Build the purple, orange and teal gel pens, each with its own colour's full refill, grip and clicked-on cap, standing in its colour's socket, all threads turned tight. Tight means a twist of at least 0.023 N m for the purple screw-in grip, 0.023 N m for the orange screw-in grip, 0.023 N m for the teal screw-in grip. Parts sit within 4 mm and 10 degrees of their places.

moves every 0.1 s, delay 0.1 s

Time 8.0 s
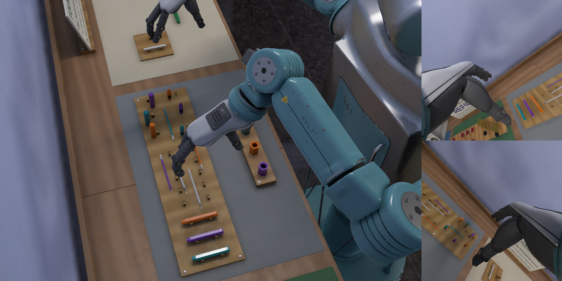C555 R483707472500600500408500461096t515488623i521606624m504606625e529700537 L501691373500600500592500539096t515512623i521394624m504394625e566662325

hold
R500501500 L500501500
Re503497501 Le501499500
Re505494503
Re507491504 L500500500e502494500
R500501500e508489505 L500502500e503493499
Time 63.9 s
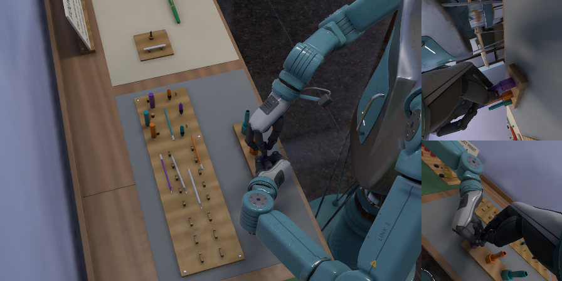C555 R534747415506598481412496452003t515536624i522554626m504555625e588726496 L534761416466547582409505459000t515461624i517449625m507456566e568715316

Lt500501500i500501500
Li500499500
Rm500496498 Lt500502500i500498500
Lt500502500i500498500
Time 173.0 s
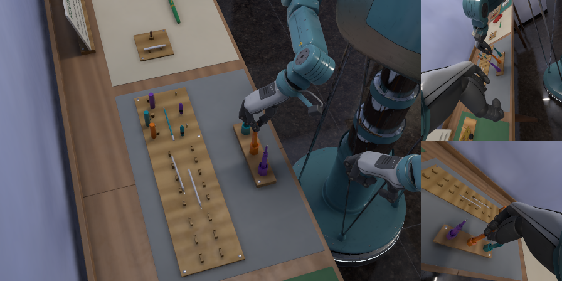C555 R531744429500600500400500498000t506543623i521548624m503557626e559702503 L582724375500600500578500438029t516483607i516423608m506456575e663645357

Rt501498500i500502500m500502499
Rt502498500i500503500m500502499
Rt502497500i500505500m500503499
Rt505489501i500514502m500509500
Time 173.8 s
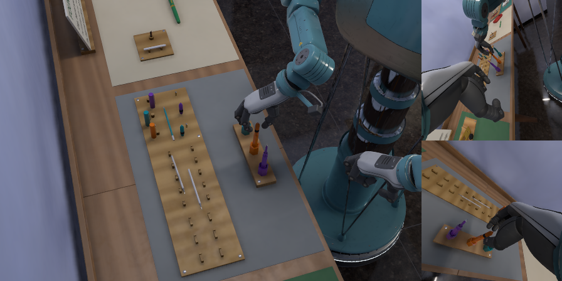C555 R530744429500600500400500498029t512527624i521569625m504573625e559702503 L582724375500600500578500438029t516483607i516423608m506456575e663645357

Rt501499500i500497501m500497500
hold
Rt501500500
R500497500500494500500
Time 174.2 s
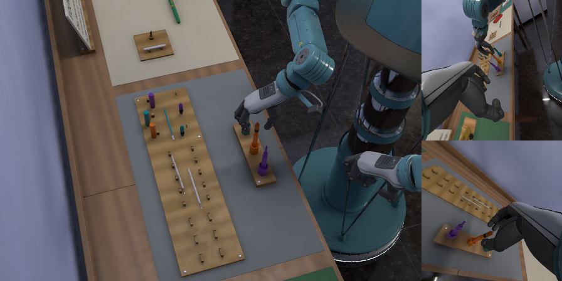C555 R530744429500600500400500498033t514523624i521571626m504571625e559702503 L582724375500600500578500438029t516483607i516423608m506456575e663645357

R500493500500486500500
R500489500500478500500
R500486501500474500500
R497487502500475500500e474490522
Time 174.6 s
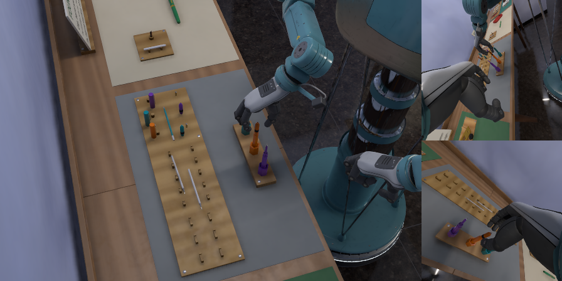C555 R531742429500600500402500479032t515523624i521571626m504571625e555701508 L582724375500600500578500438029t516483607i516423608m506456575e663645357

R493491504500478500500
R482498512
R468507523500499499500
R458514529500506499500
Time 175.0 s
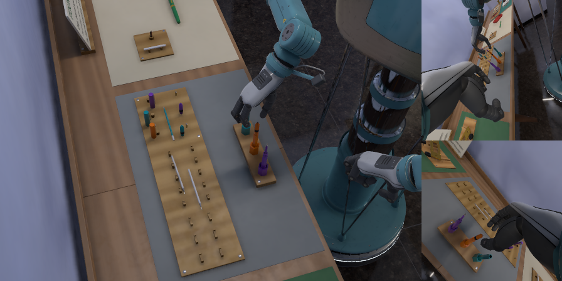C555 R527738432499600501412500452032t515523624i521571626m504571625e546697517 L582724375500600500578500438029t516483607i516423608m506456575e663645357

R454516531500509500500
R454516532500510500500e488487521
R454516532500510501500e488486519
R453516532500510501500
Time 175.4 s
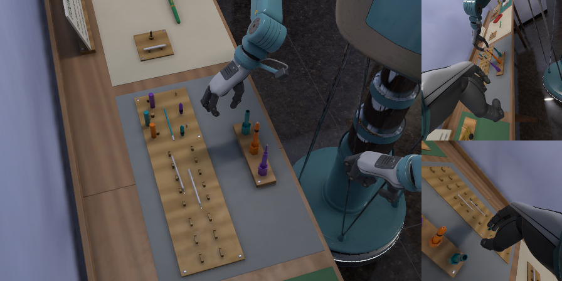C555 R508744445500600501408501461032t515523624i521571626m504571625e540692527 L582724375500600500578500438029t516483607i516423608m506456575e663645357

R454516532500509500500
R457517530500508500500
R463517526500507500500
R474517518500506501500
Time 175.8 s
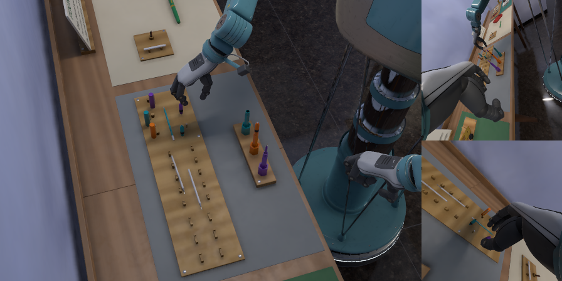C555 R489752458500600501403500474032t515523624i521571626m504571625e537687532 L582724375500600500578500438029t516483607i516423608m506456575e663645357

R487518509
R496514502
R499506500500500500500
R500501500
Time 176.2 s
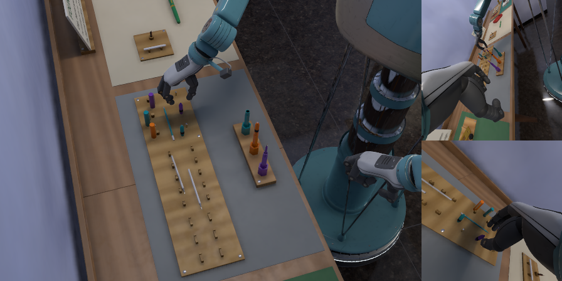C555 R482759463500600500402500479032t515523624i521571626m504571625e537688531 L582724375500600500578500438029t516483607i516423608m506456575e663645357

hold
Ri500498500m500499500
R501504500t500505500i500494500m500495500
R501510501i500494500
R500514500t500505500i500493500m500495500
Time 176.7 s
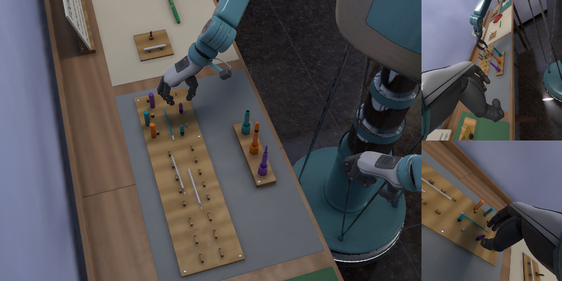C555 R482759463500600500402500479030t515524624i521569626m504570625e537688531 L582724375500600500578500438029t516483607i516423608m506456575e663645357

R500515500t500504500i500493500m500495500
R500512500t500504500i500493500m500495500
R500509500t500504500i500493500m500495500
R500505500499500500500t500504500i500493500m500495500
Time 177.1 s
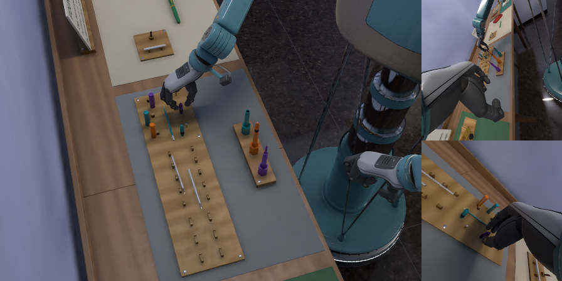C555 R482765463500600501402500479017t515530624i521560626m504563625e538690529 L582724375500600500578500438029t516483607i516423608m506456575e663645357

R500502500t500504500i500493499m500495500
Rt500505500i500494499m500495500
Rt500505500m500494500
Rt500505500m500494500
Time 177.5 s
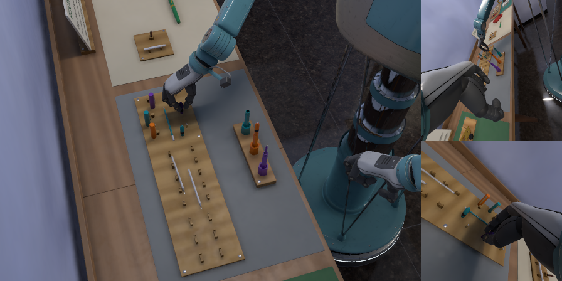C555 R482767463500600500402500479005t515535624i521552625m504557626e539690528 L582724375500600500578500438029t516483607i516423608m506456575e663645357

Rt500502499m500499499
Rt500506498i500497499m500499498
Rt500509497i500495498m501498498
Rt500510497i499494498m501496498
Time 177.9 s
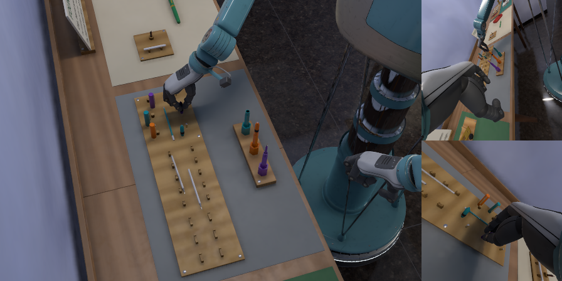C555 R482767463500600500402500479002t516536624i521550625m504556626e539690528 L582724375500600500578500438029t516483607i516423608m506456575e663645357

Ri499494498m501495498
Rm500494497
R501493499500499500500
R503482497501497500500m500494498e492492509
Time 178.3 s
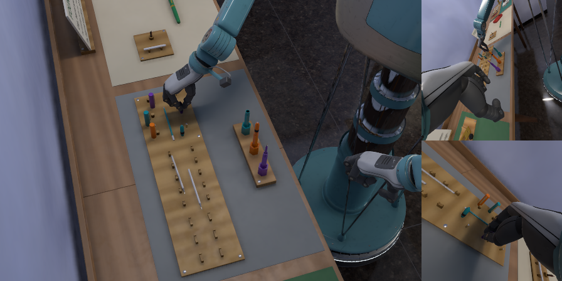C555 R482767463500600500402500479000t515538624i521548625m504556626e539690528 L582724375500600500578500438029t516483607i516423608m506456575e663645357

R513475488502486500500t501509497
R526475474503471500500
R536475465504460499500
R540474461505455499500
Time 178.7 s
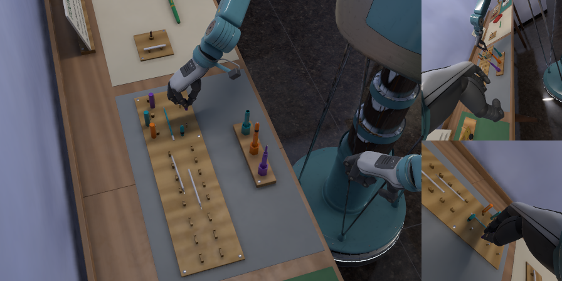C555 R487758458499600502409500459000t516538624i521548625m504555626e534686532 L582724375500600500578500438029t516483607i516423608m506456575e663645357

R541474459505454499500
R542474459504453499500
R542474459504453498500
R542473459505453498500
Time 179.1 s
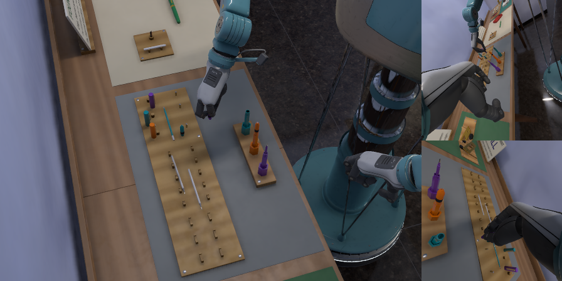C555 R505747441496600509454506411000t516538624i521548625m504555626e524679529 L582724375500600500578500438029t516483607i516423608m506456575e663645356

R542473458505453499500
R542473458505453499500
R541474460505454498500
R539476463504457498500
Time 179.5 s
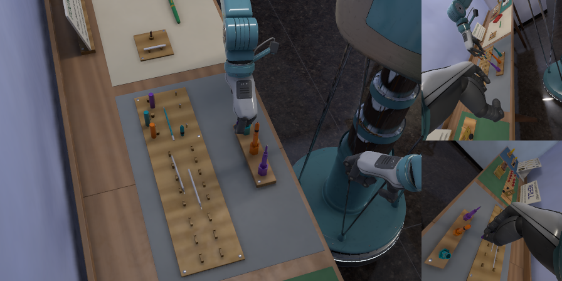C555 R522736424490599512520514403000t516538624i521548625m504555626e516675513 L582724375500600500578500438029t516483607i516423608m506456575e663645357

R532485473503468499500
R523497486502482499500
R513503496501493499500
R505502500
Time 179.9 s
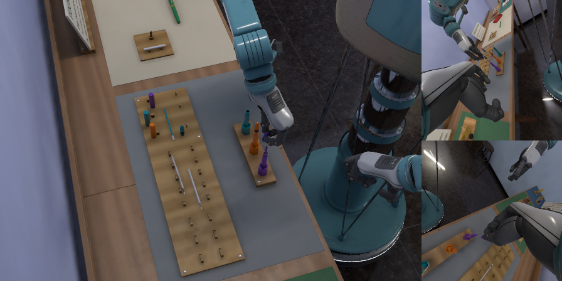C555 R536730413486598512562518424000t516538624i521548625m504555626e516674495 L582724375500600500578500438029t516483607i516423608m506456575e663645356

R501501500
hold
hold
R499502501499500500500
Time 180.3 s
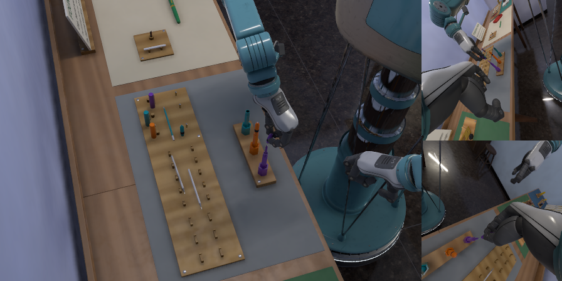C555 R537730413487598512563517425000t516538624i521548625m504555626e517675494 L582724375500600500578500438029t516483607i516423608m506456575e663645357

R499504503497500500500
R499507503
R500510501
R501510499
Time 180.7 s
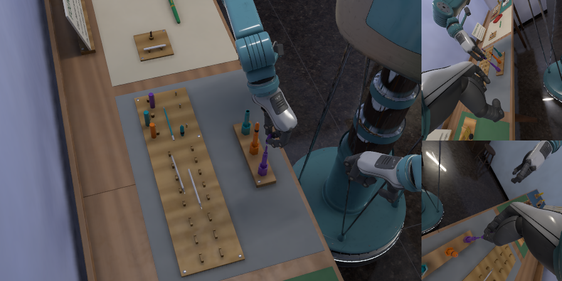C555 R537732414487599509563515424000t516538624i521548625m504555626e517675496 L582724375500600500578500438029t516483607i516423608m506456575e663645357

R502509499t500509497m501494497
R501507499
R500506500499500499500
R498505502496500496500
